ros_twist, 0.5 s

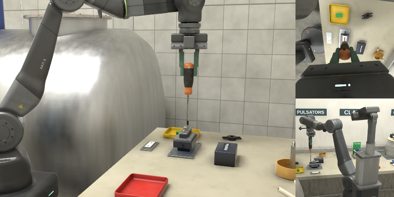R 590 211 251, 0 1 -100, 100 4 0, 31. Camera 661 -903 367, -18 97 -18, 98 18 0

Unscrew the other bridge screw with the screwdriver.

twist: {linear: {x: -0.001, y: 0.001, z: -0.009}, angular: {x: 0.00, y: 0.01, z: -1.48}}
gripper: {position: 0.015}
